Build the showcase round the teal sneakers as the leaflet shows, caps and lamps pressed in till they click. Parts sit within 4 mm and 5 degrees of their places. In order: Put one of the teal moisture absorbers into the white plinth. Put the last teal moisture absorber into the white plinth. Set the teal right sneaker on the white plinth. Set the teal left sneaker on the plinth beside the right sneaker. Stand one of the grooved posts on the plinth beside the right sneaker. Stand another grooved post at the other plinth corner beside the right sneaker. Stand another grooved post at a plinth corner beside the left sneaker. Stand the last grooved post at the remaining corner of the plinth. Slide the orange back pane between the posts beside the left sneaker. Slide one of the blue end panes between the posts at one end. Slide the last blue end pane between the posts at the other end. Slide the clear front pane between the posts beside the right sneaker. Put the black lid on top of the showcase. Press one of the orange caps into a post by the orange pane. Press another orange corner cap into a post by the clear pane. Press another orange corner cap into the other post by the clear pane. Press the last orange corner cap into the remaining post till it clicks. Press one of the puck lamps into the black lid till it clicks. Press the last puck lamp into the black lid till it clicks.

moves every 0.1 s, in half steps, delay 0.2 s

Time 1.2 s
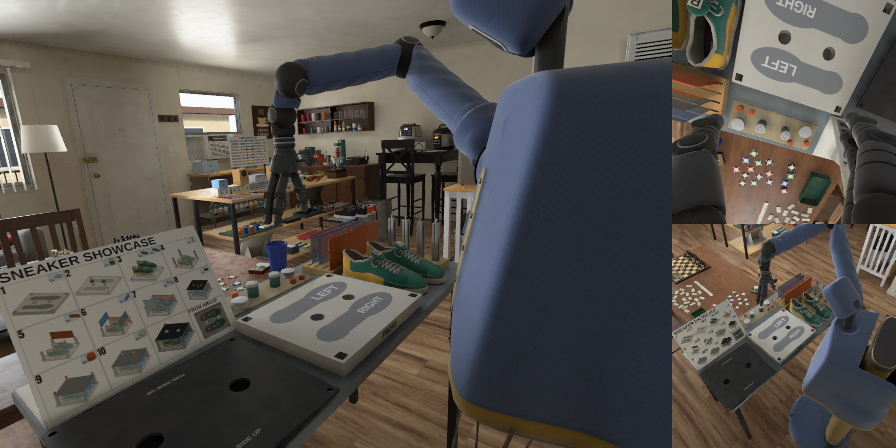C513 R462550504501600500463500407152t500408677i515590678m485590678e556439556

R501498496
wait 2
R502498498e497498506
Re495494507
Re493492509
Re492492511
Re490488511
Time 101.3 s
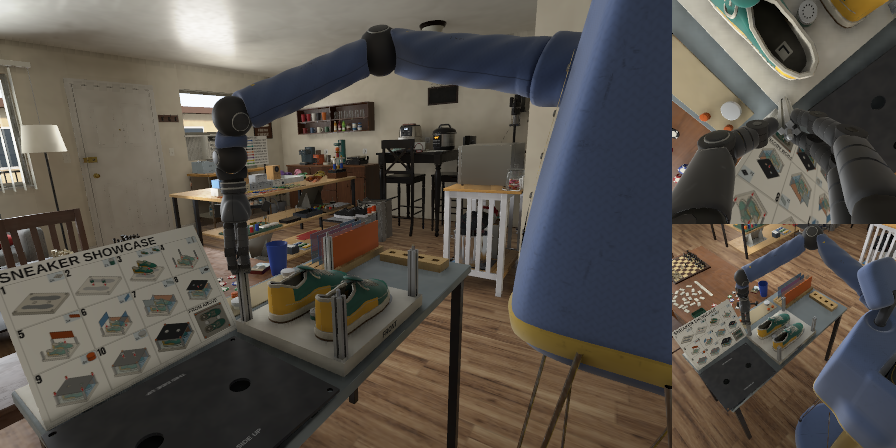C513 R436574464501600496515496401014t500482676i515518678m485519678e530444504

hold
hold
hold
R500498498
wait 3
R501508496
R501518496
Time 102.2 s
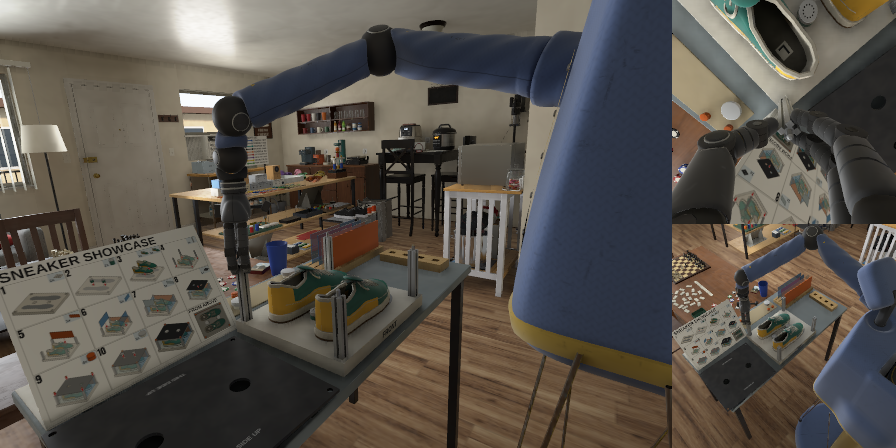C513 R436574464501600496515496401014t500482676i515518678m485519678e530445504

R500522498
R500518498
R503512496
hold
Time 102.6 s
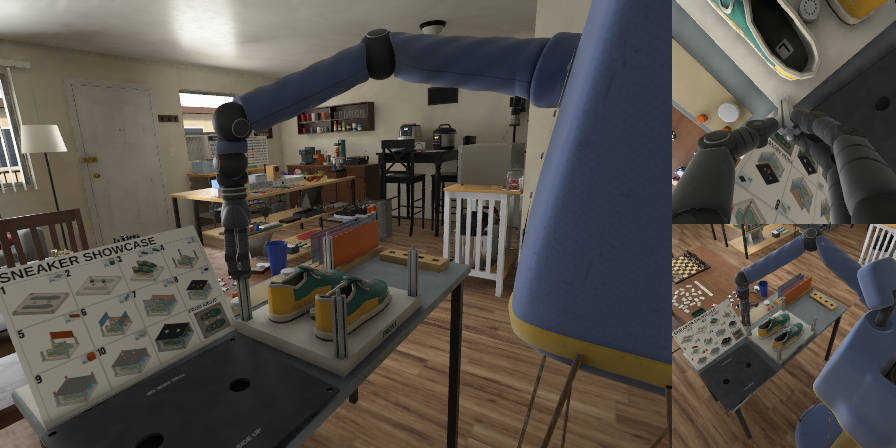C513 R436579464501600496515496401014t500482676i515518678m485519678e529448504

hold
R500502498
Rt500509497i500493498m500492497
Rt500503499i500497499m500497499
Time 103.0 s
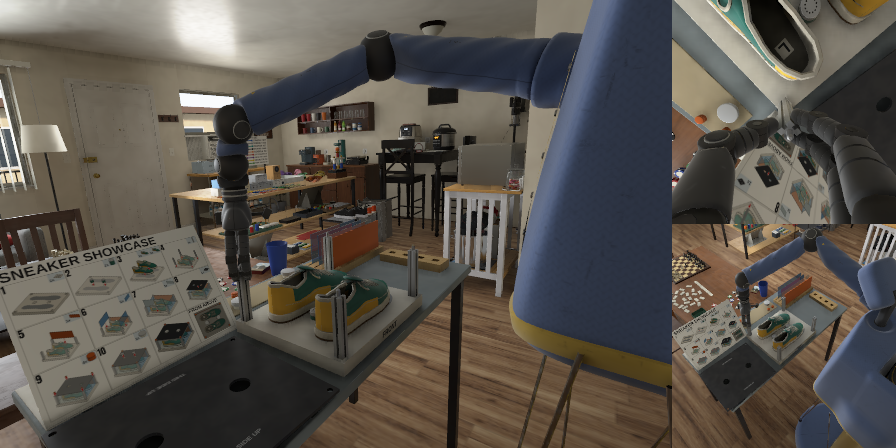C513 R436579464501600496515496401014t500482676i515518678m485519678e529448504

Rt500499500i500501500m500501500
Rt500498500i500502500m500502500
Rt500497500i500503500m500503500
Rt500496500i500504500m500504500
Rt500492500i500509500m500508500
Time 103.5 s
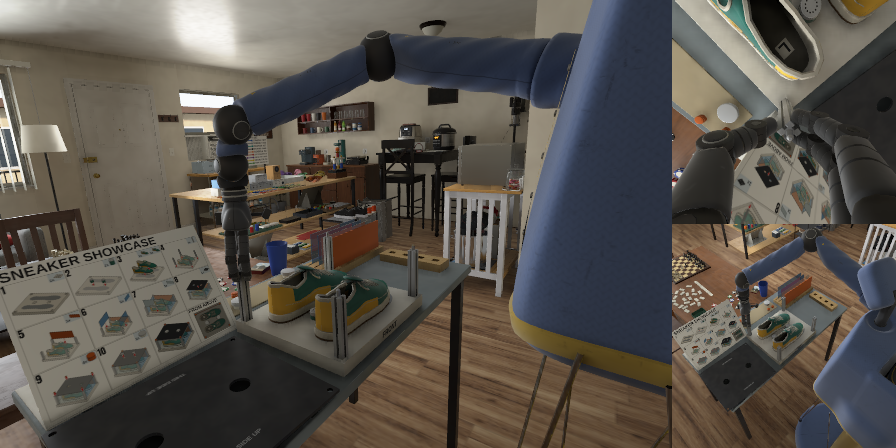C513 R436579464501600496515496401019t500479676i515520678m485521678e529448504

R501498496i500507500m500506500
Rm500503500
hold
R500494498
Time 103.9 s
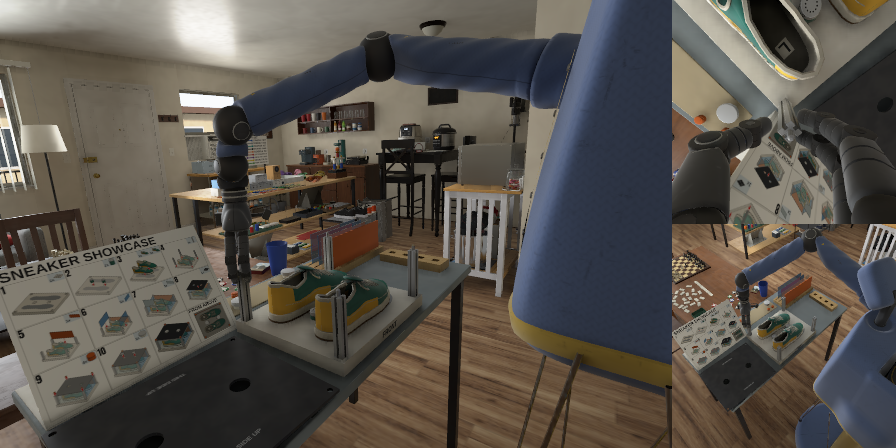C513 R436580464501600496515496401033t500472676i515527678m485528678e529448504

R500482498
R500468498
R501462496e503478494
R501466496
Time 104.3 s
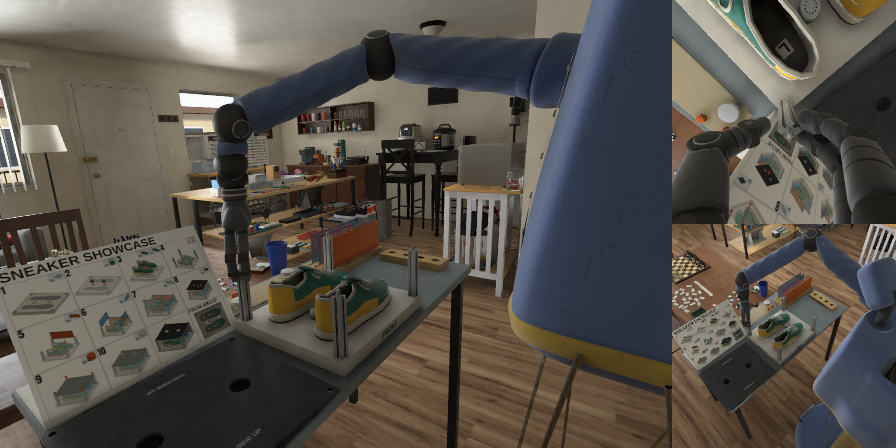C513 R436576465501600496515496401034t500471676i515528678m485527678e530446504

R501478496
hold
R500498498
hold
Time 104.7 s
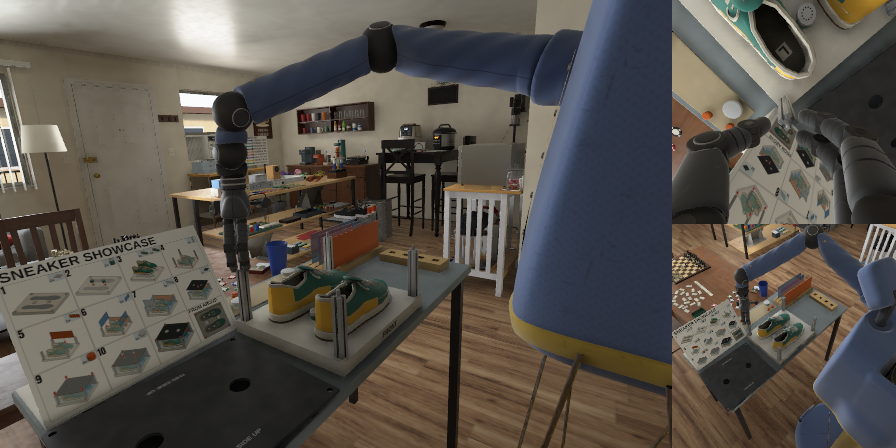C513 R436572464501600496515496401034t500471676i515528678m485527678e530443504

R502494498t500504500i500496500m500496500
R511478512500496500500t500511500i500489500m500489500
R522462529500492500500t500503499i500497499m500498499
R538460558500488500500t500502500i500498500m500498500
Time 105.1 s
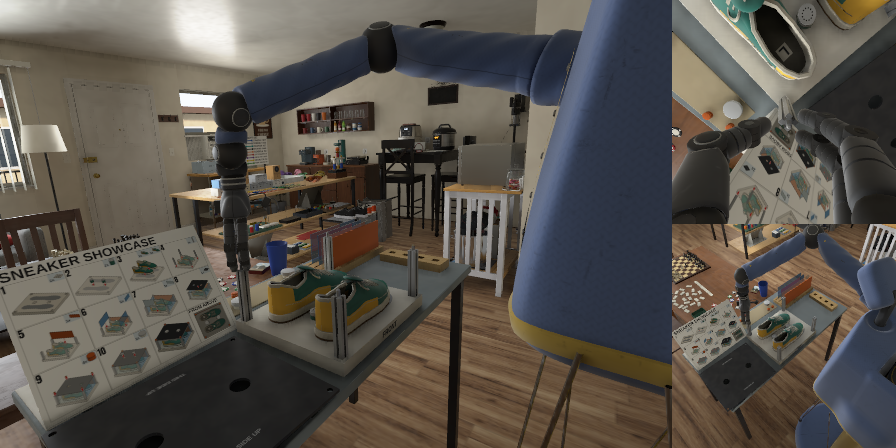C513 R437571466501600496516496401026t500475676i515524678m485524678e532442504

R552466578500486500500t500501500i500499500m500499500e557470542
R558476589500484500500t500507499i500494499m500495499
R560482591500482500500t500502500i500497500m500498500
R560488589500482498500t500503500i500496500m500496500
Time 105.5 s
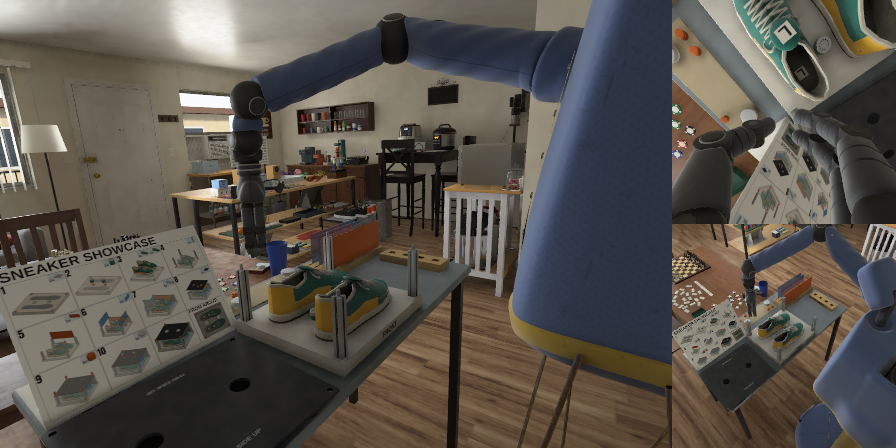C513 R446564481501600496526496404019t500479676i515520678m485520678e544435513

R560490591502482498500t500503500i500498500m500498500e559484538
R558490589502482500500t500501501m500498501e558484534
R560494589500482500500t500502499i500497499m500498499e558490534
R562496591500484498500t500507497i500493498m500494498e556498534
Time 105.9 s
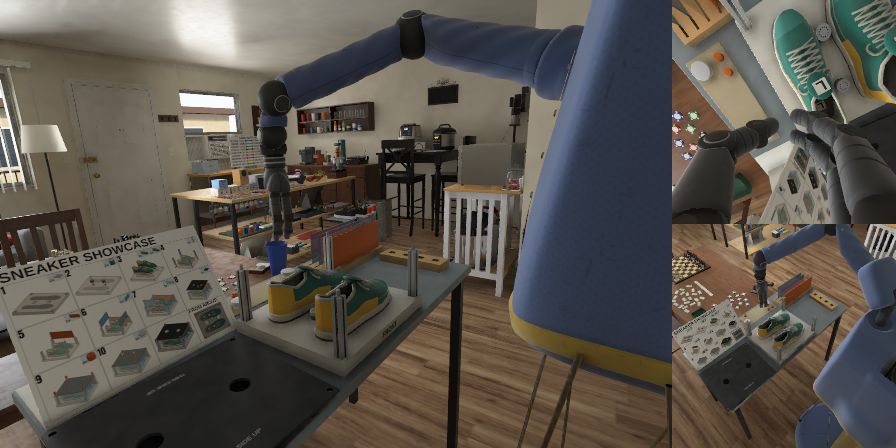C513 R459562501501600496539496408012t500483676i515517678m485517678e558431522

R560496591500484498500t500499500i500500501m500499500e560520545
R560498591502482500500i500502501e560526545
R560502591502482500500e562532545
R560500589502482498500t500498501e557530538
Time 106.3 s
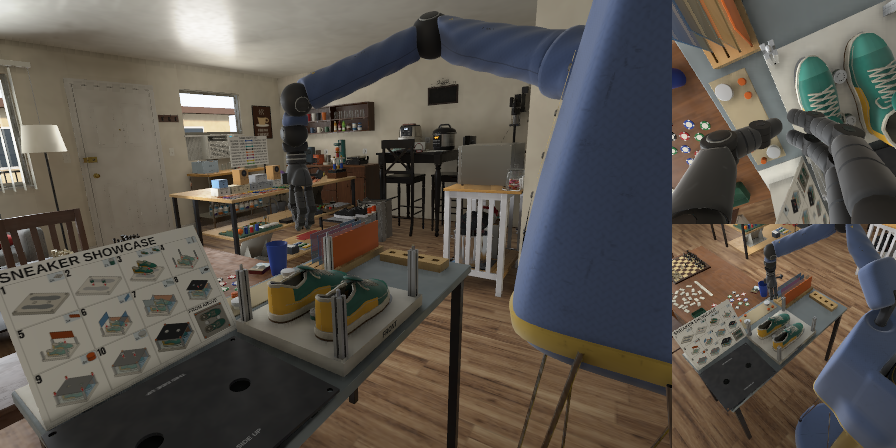C513 R474562523501600496552496415010t500483676i515516678m485515677e573432531

R562502591500482498500
R558502589500482500500
R558502589502484500500
R560504589502484498500e551530527
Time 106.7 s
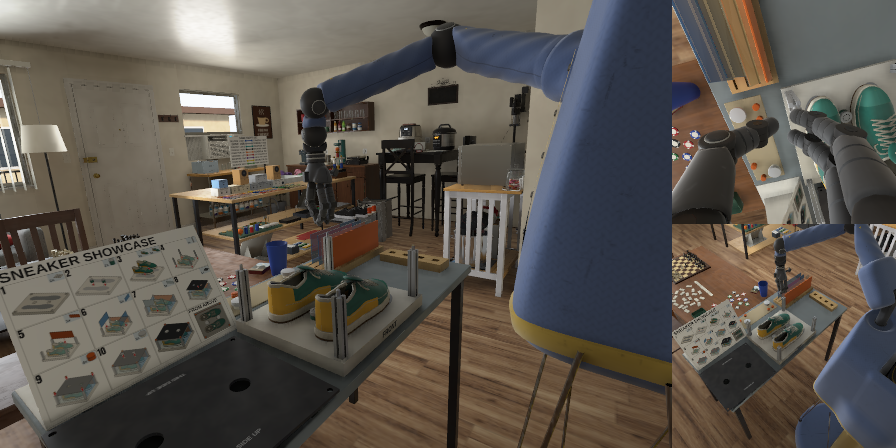C513 R485563541502600496562495421012t500482676i515517678m485516678e586436539

R558506589502482498500
R560510591502482498500
R558508589502482500500
R560510589502482500500
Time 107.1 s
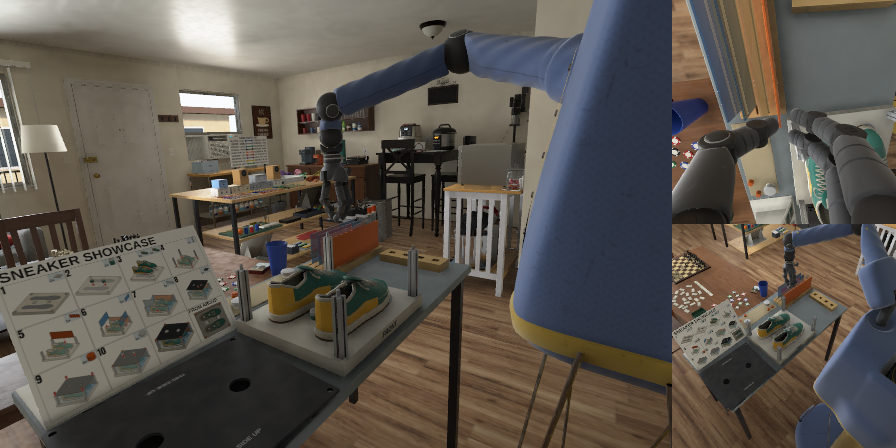C513 R498565561503600496571495430012t500482676i515517678m485516678e597440543

R557512587502484500500
R549520571502486500500e522540517
R537526554502490498500e514540514
R520532529502494498500e499532508
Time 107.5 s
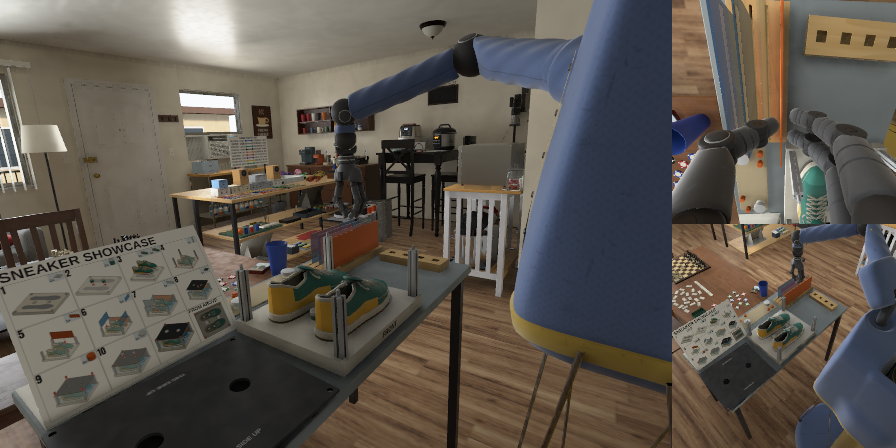C513 R510569579503600497579496439012t500482676i515517678m485516678e605444546

R507532509
R501522496
hold
R501496496
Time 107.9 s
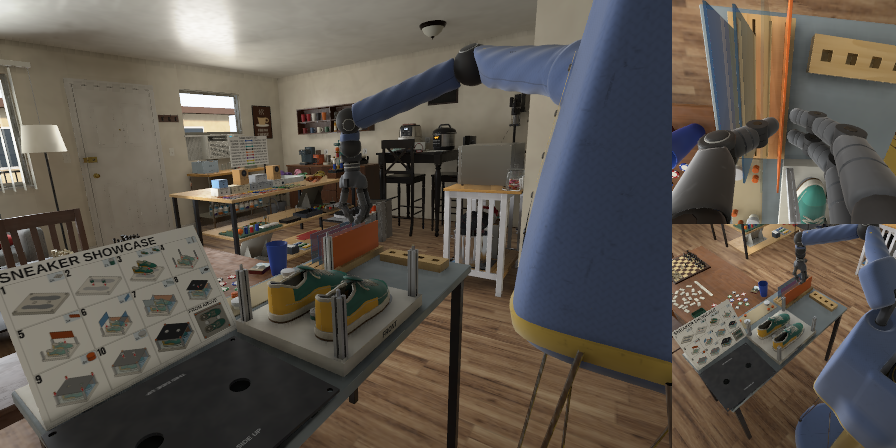C513 R513576583504600497581495441012t500482676i515517678m485516678e605448548

hold
hold
hold
hold
hold
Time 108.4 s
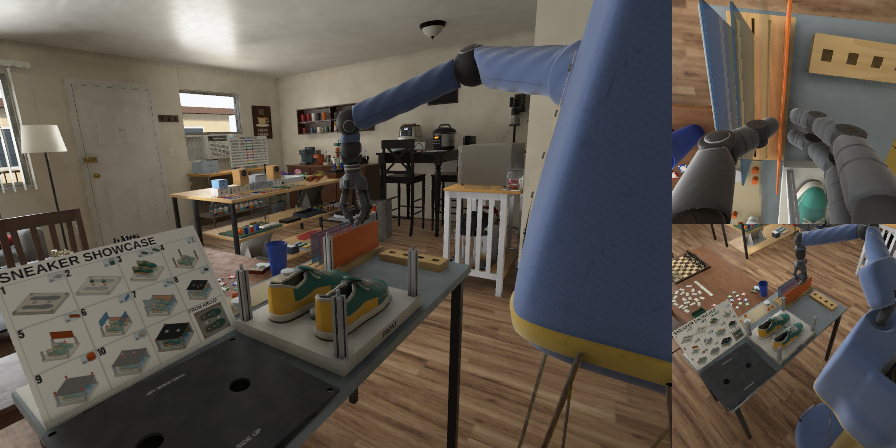C513 R513576583504600498581496441012t500482676i515517678m485516678e606448548

hold
R501496496
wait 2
R499506494503500506500
R497518492507500511500e532536515
R501526494505500509500e530550516
R501528494503500505500
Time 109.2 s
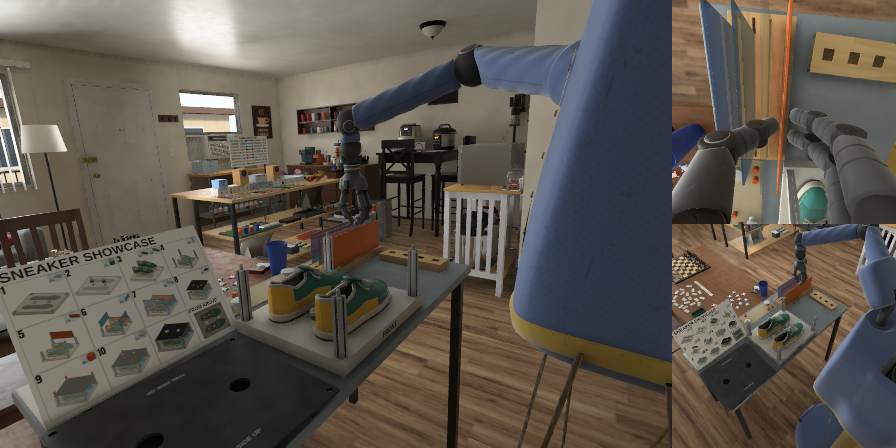C513 R512577583501600499581499441012t500482676i515517678m485516678e609451549

R501522494
R505516491
R509510491
R509510491
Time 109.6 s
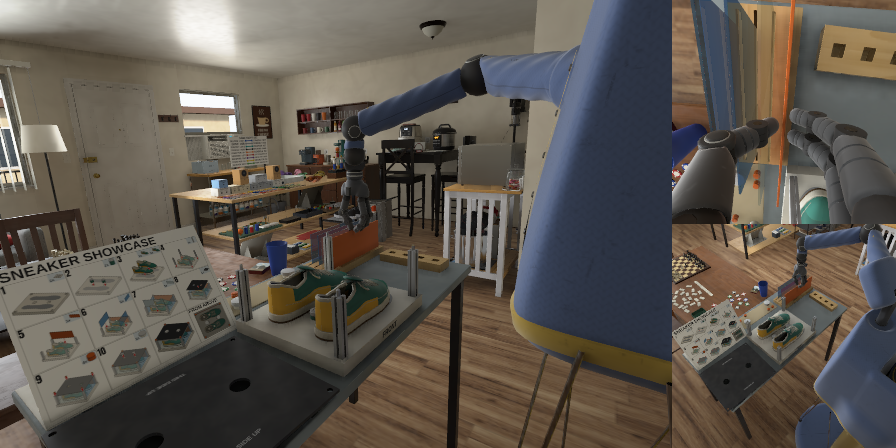C513 R512583582498600501581502441012t500482676i515517678m485516678e612456550

hold
R503500496
hold
hold
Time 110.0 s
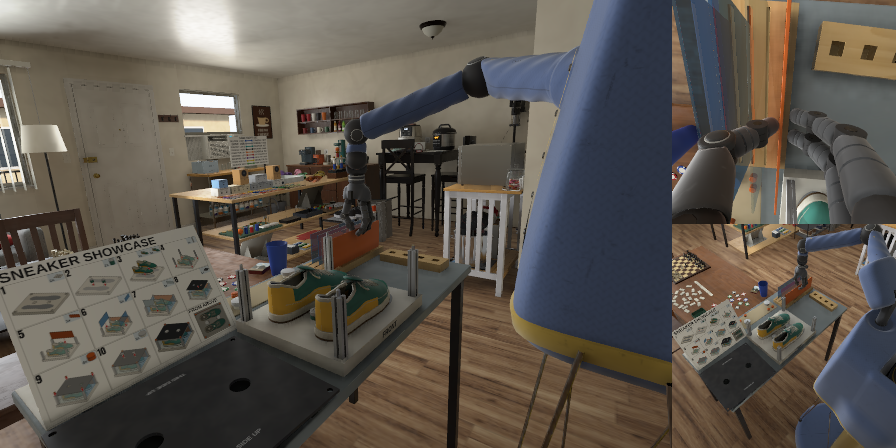C513 R514585581498600501581502441012t500482676i515517678m485516678e613457551

Rt500504500i500496500m500497500
Rt500505500i500495500m500496500
hold
Rt500505500i500495500m500496500
Rt500505500i500495500m500496500
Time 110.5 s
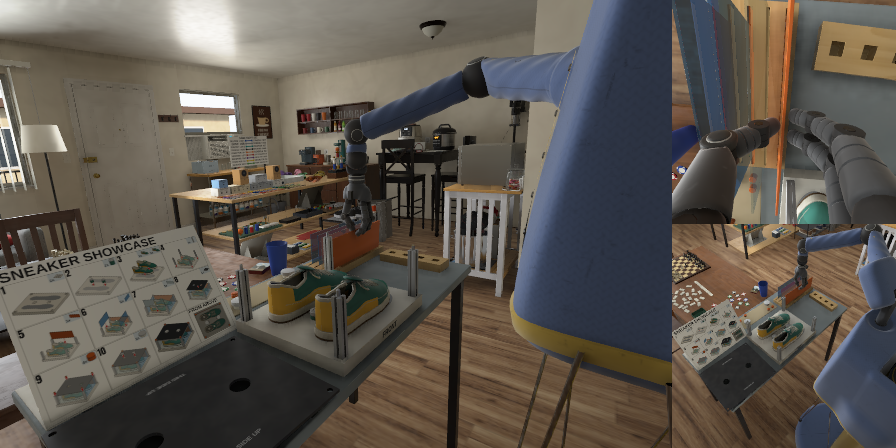C513 R514585581498600501581502442005t500485676i515513678m485513678e613457551

Rt500500501i500498500m500496500
Rt500504498i500496498m500497499
Rt500513493i500490495m500491496
Rt500522488i500484492m500485492
Rt500523488i500482492m500484492
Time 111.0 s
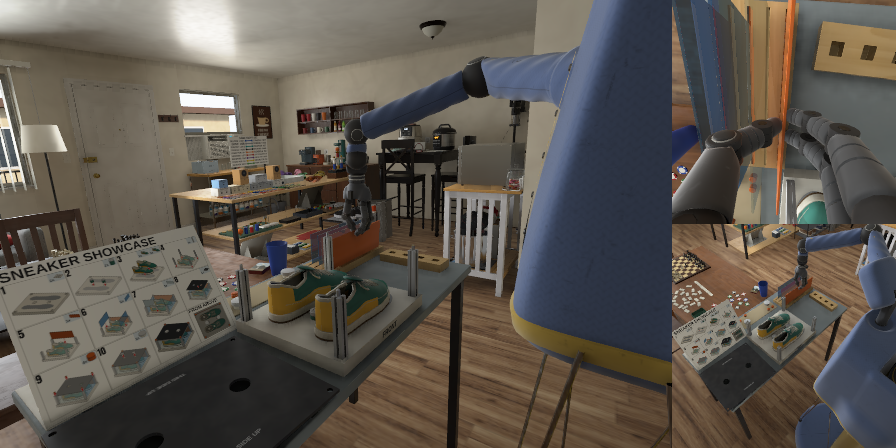C513 R514585581498600501581502441001t500487677i515511678m485510678e613457551

Rm500484492
R501492496
R501486496
R501466496
R503446494
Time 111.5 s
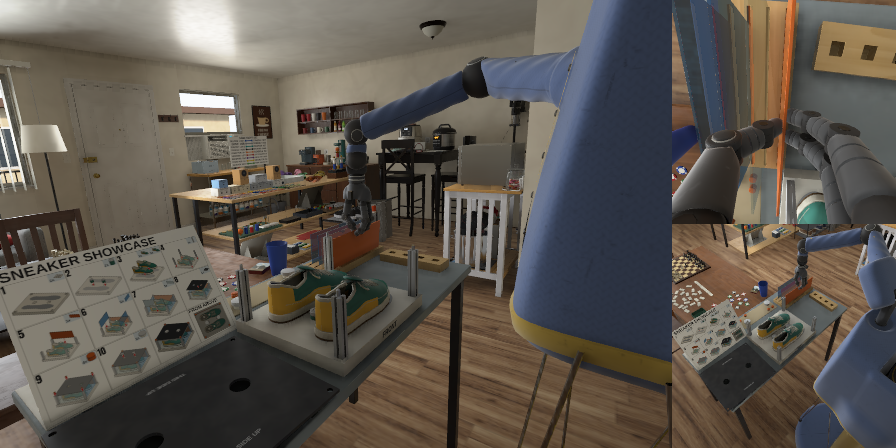C513 R514585581498600501581502441000t500489676i515510678m485510677e613457551

R503438494
R505444493
R503464496
hold
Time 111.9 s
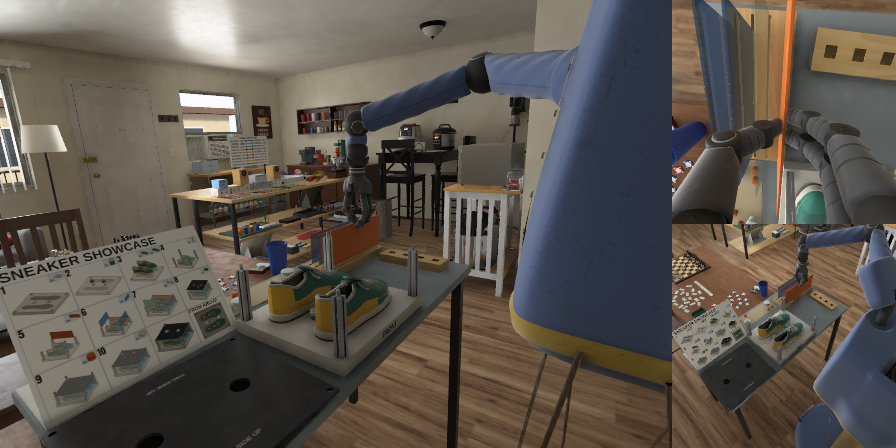C513 R514575581498600502581503442000t500489676i515510678m485510677e616452550

R500496498
hold
R501490496
R501468494
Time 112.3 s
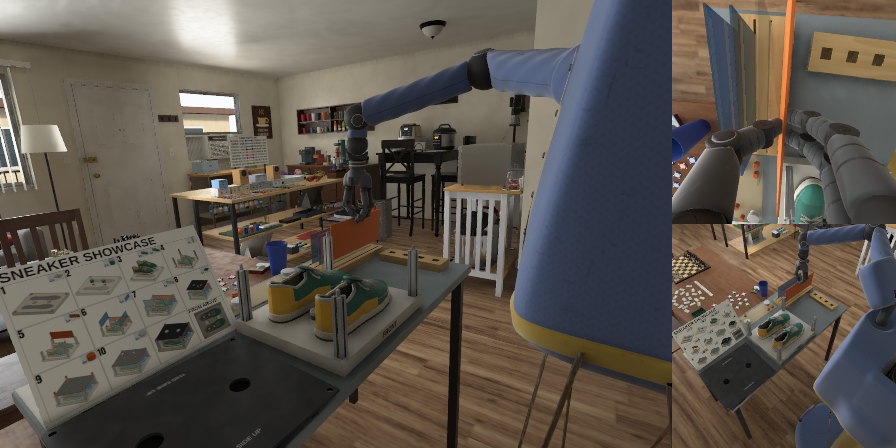C513 R514573581498600501581502442000t500489676i515510678m485510677e616451550

R499440494
R495412489e501462490
R494398483e496454487
R487390476e492450485
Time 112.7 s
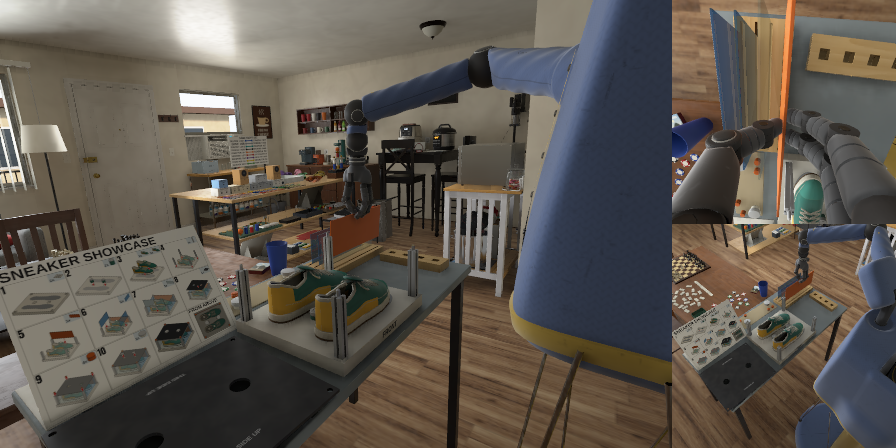C513 R514565580498600501581503442000t500489676i515510678m485510677e618446549

R482392467e482448481
R474398456498500498500e470430472
R469408445e464430469
R462416436499500496500e460442470
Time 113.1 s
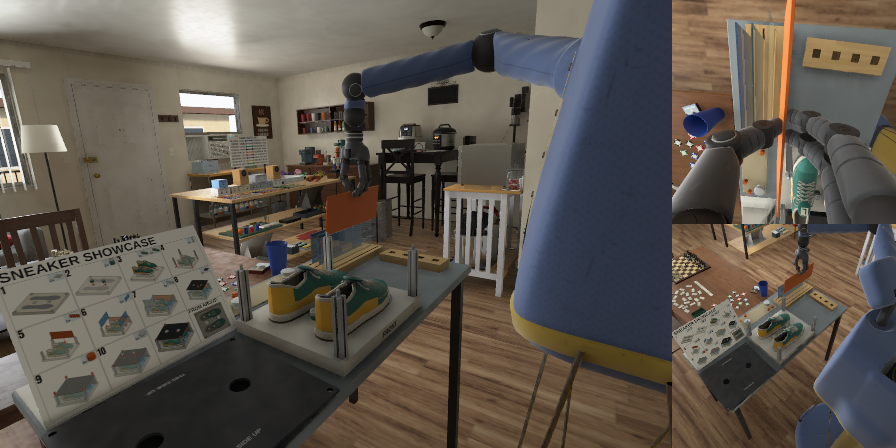C513 R511543575497600501581503442000t500489676i515510678m485510677e616433544

R458426426e450438465
R453440417499500496500e444444464
R449452412499500496500e444462468
R446466408499500496500e438464465
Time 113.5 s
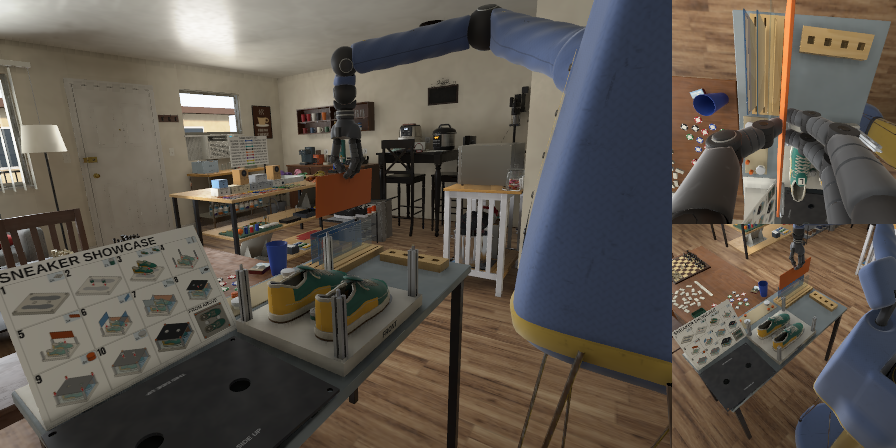C513 R503527562500600501581501441000t500489676i515510678m485510677e608419537

R446476408499500496500e435460461
R443484403499500496500e434472465
R445494404e435490473
R445504404496500497500e434504479
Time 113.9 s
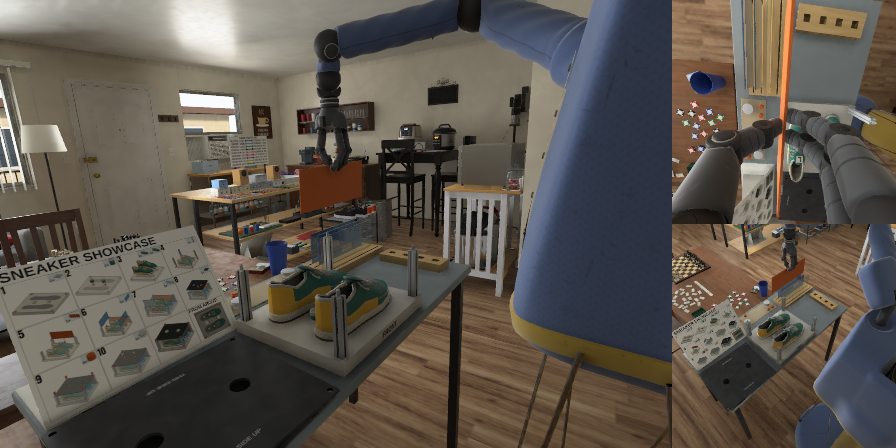C513 R491521543503600500581498441000t500489676i515510678m485510677e595410529

R444508406496500497500e432508479
R446516408499500496500e428512478
R446522406e427516476
R446528406498500498500e427520476
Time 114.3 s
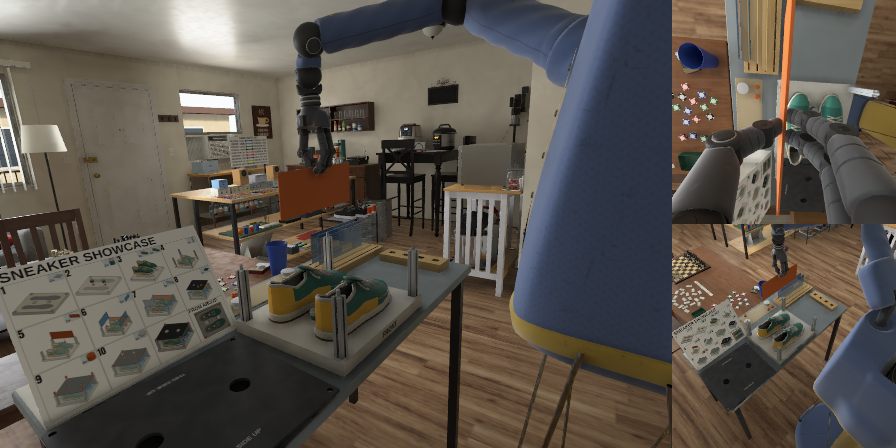C513 R479522523505600499581495441000t500489676i515510678m485510677e581410524

R448532408496500497500e429524476
R453536419
R459540430498500498500
R476540454
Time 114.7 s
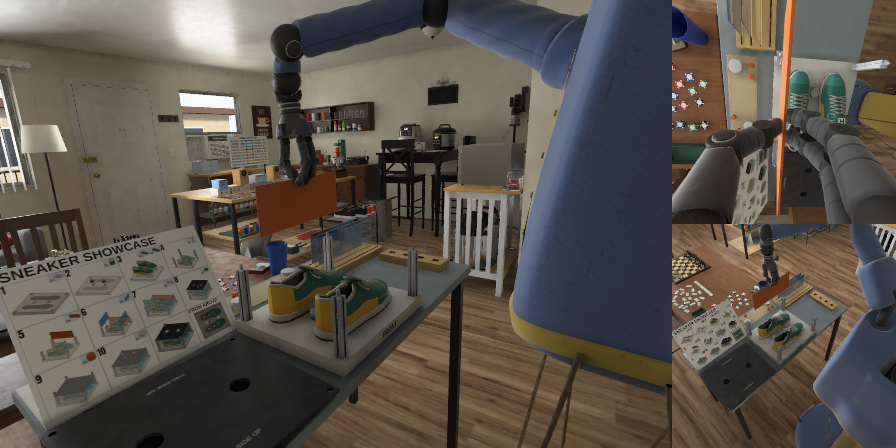C513 R468530504508600498581492441000t500489676i515510678m485510677e566414518

R489536476
R499520494
R500506498
hold
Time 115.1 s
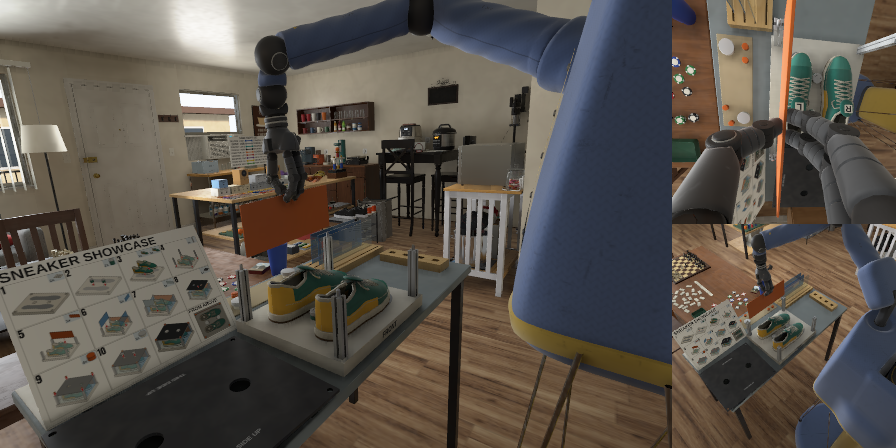C513 R463539496509600497580491441000t500489676i515510678m485510677e560419517

hold
hold
hold
hold
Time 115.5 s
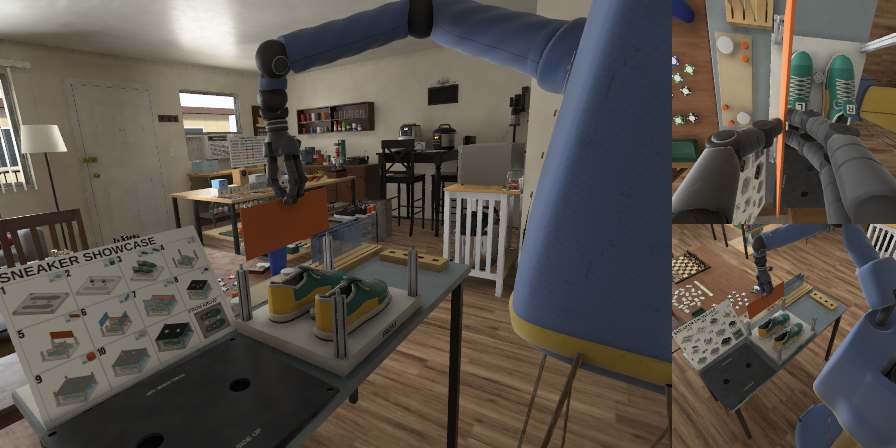C513 R463539496509600497581491441000t500489676i515510678m485510677e560419517

hold
hold
hold
R503498496
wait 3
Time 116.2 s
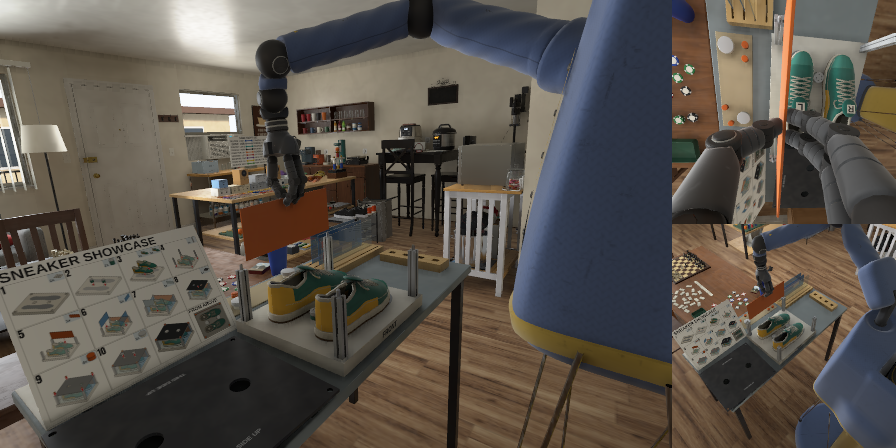C513 R463539496509600497581491441000t500489676i515510678m485510677e560420517

R490502499502500500500
R484508502504500501500
R486512500
R494510497
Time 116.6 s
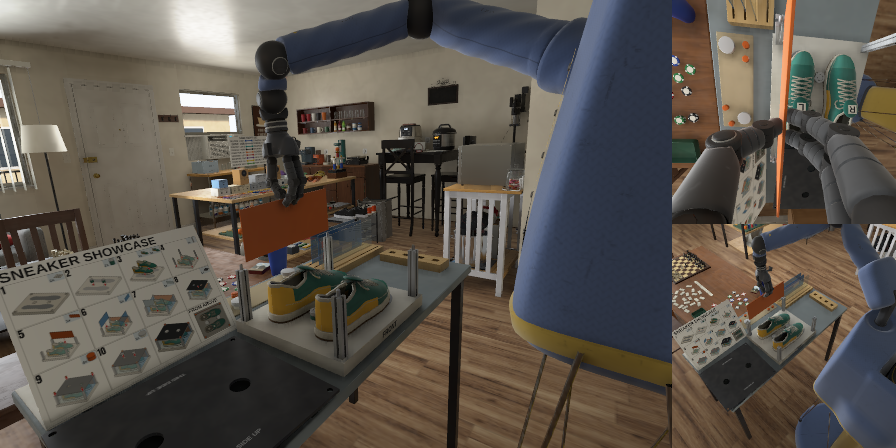C513 R461541497509600499581492441000t500489676i515510678m485510677e558420517

R501508496
R502506498
R502506498
R501506496
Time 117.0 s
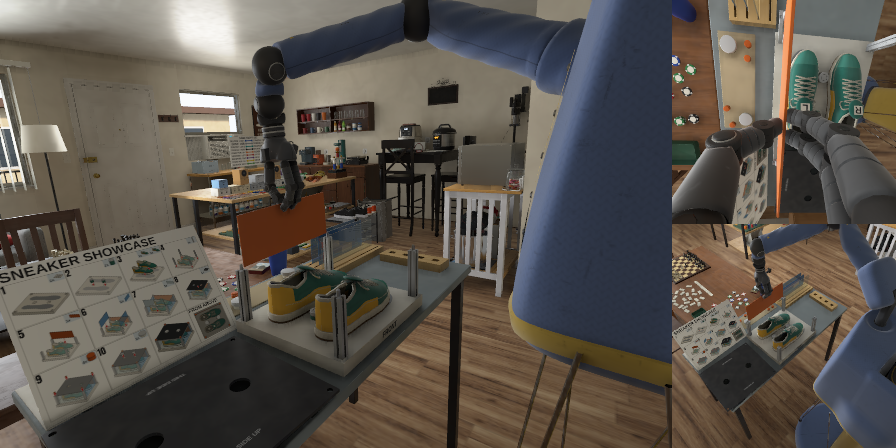C513 R461543497508600499581492441000t500489676i515510678m485510677e557422517

R499504494
R497502494
R499500494
R501502496
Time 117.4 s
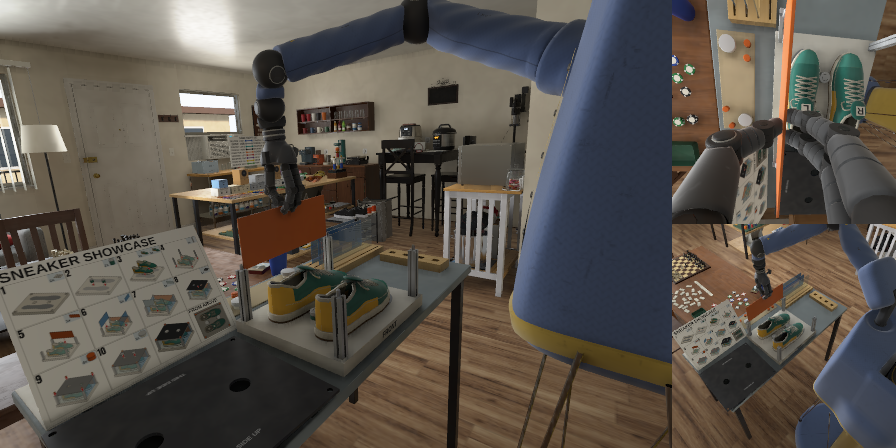C513 R461545497508600499581493441000t500489676i515510678m485510677e556423517

R501504496
R501506496
R501508496
R501508496e494508499
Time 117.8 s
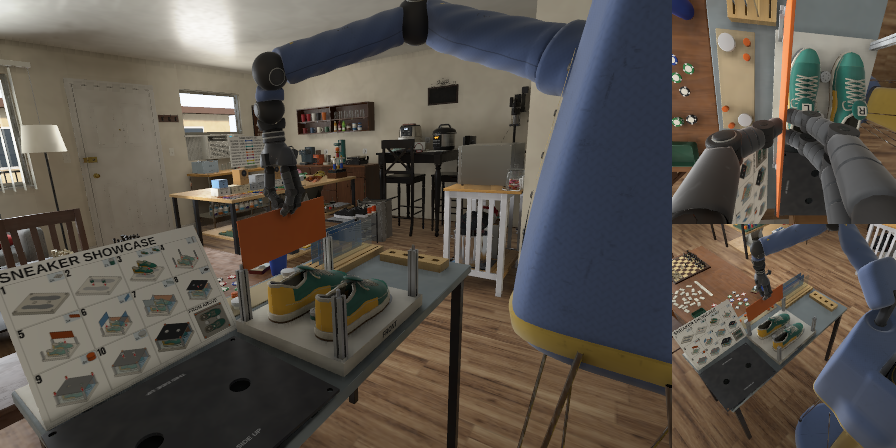C513 R460546496508600499581493441000t500489676i515510678m485510677e556424517

R500506498e494506499
R500502498e494506499
Re496506499
R501498496
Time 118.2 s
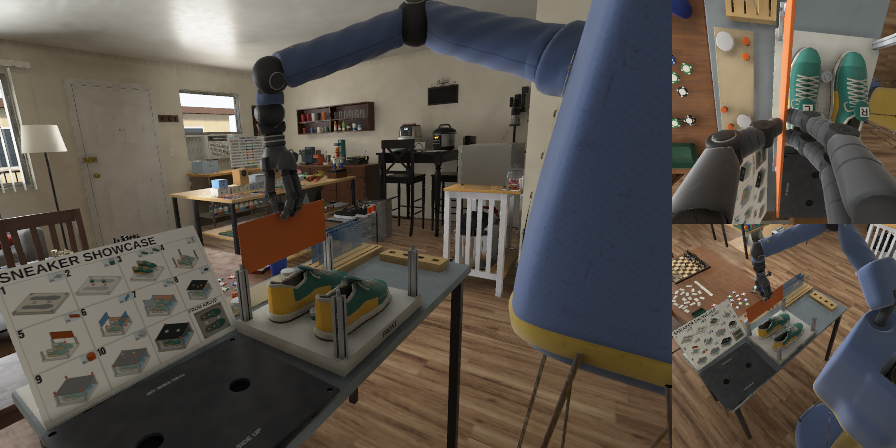C513 R461549497508600499581492441000t500489676i515510678m485510677e556424517

hold
hold
R504512501498500502500
R506530503495500503500i500482491m500484492
R505546505
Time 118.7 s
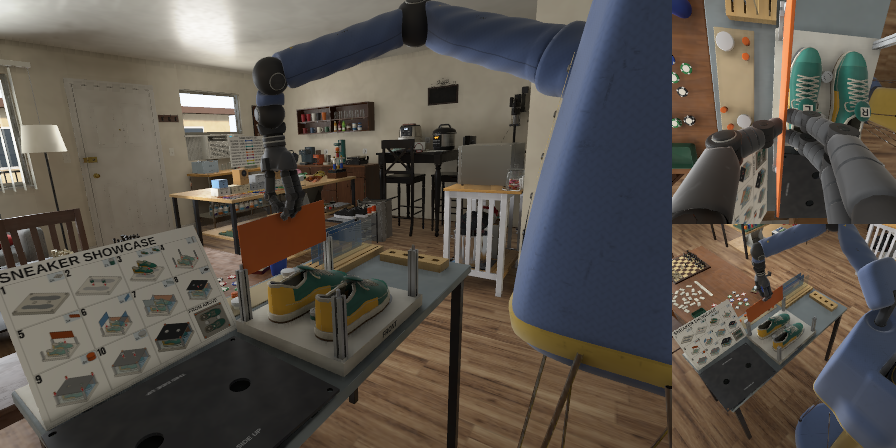C513 R461549497508600499581493441000t500489676i515510678m485510677e556425518

R504554503
R500558498
R501560496e486542510
R501560496e487540508
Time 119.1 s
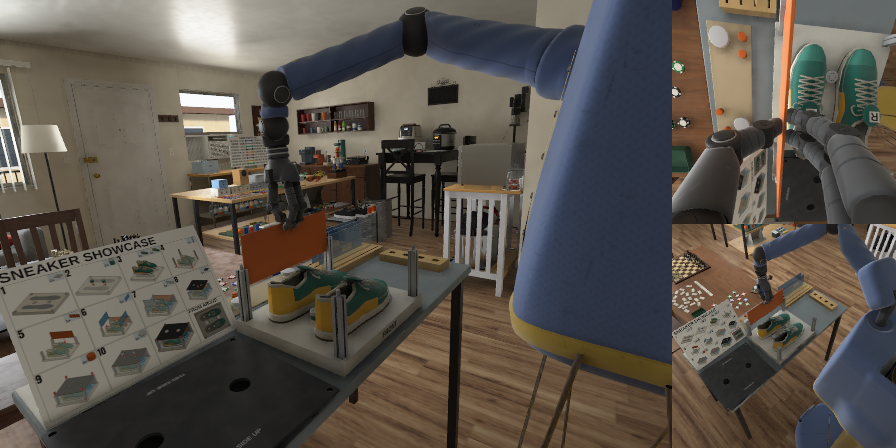C513 R461560498507600497581492441000t500489676i515510678m485509677e555433521

R501556496e487538506
R503544496e489532505
R500530498e493526505
R500522498e494520503
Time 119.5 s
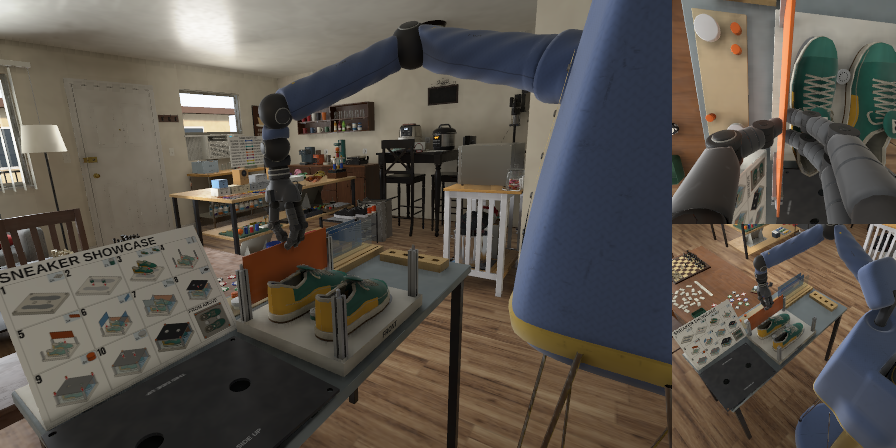C513 R461573497507600496581492441000t500489676i515510678m485509677e553440523

R501520496
hold
R500500498
hold
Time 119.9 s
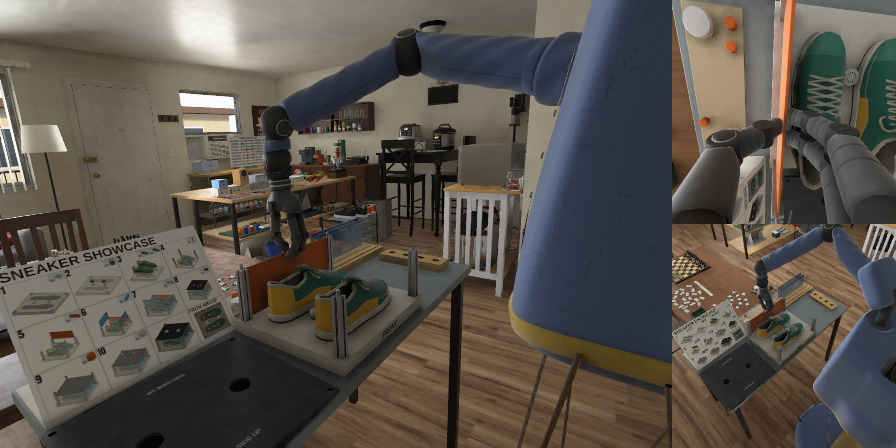C513 R462579497507600497581492441000t500489676i515509678m485509677e552443523

hold
Rt500516493i500486494m500488495
Rt500506497i500495498m500496498
Rt500499500i500501500m500501500
Rt500498500i500502500m500502500
Rt500497500i500503500m500503500
Rt500497500i500503500m500503500
Rt500497500i500503500m500503500
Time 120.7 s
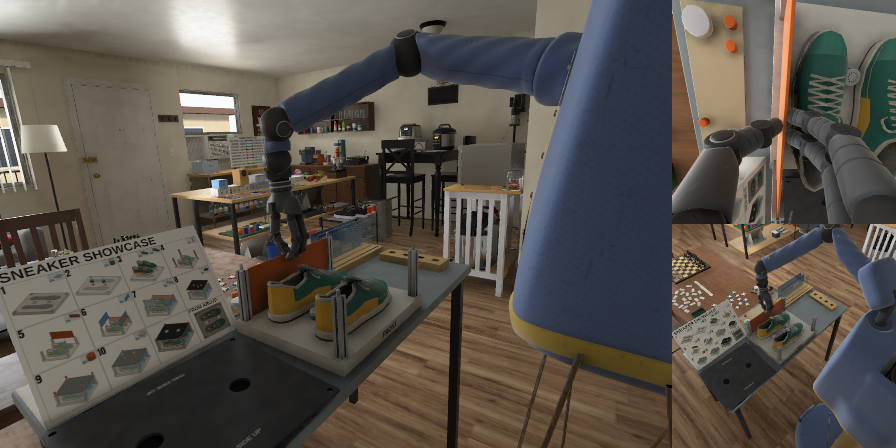C513 R461579498507600497581492441003t500486676i515512678m485512677e552443523

Ri500503500
Rt500498500m500502500
hold
R501494496i500501500
R501474496
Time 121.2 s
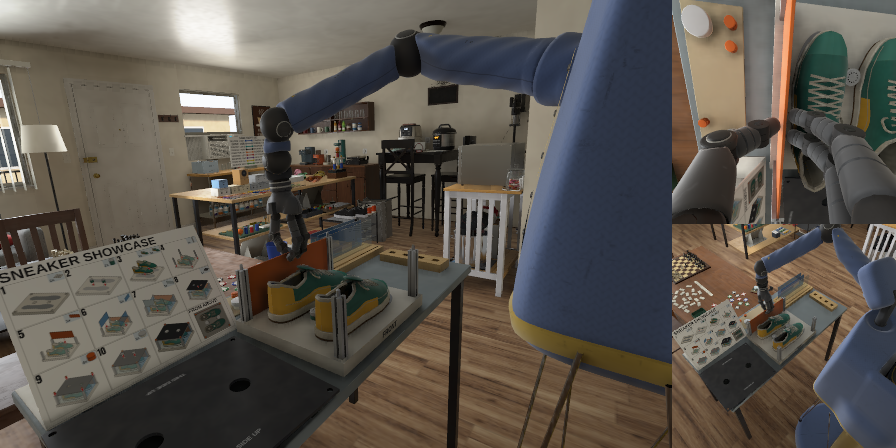C513 R462579498507600497581492441010t500483676i515516678m485515677e552443523

R502452502
R509448525
R517458551t500499500
R526470578500500502500e539486522
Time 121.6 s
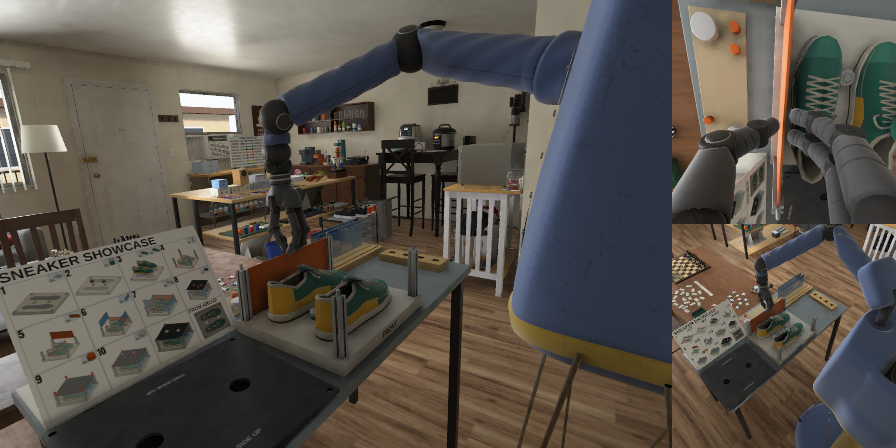C513 R463571501507600497581493441011t500483676i515516678m485516677e555439523

R530480593e541488522
R533486601e539498524
R531488599e535502521
R529490597
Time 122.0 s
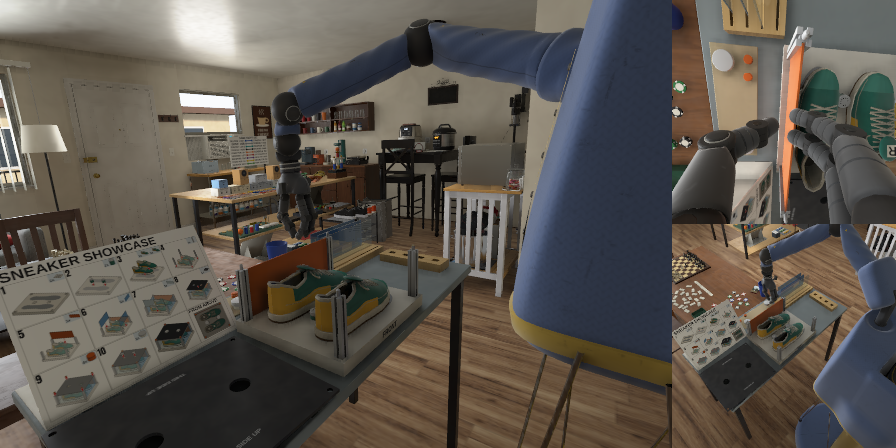C513 R468567519506600496581493442012t500482676i515516678m485516677e564436528

R529492597e533524527
R531494599502500500500e534536531
R533496601
R531496599502500502500
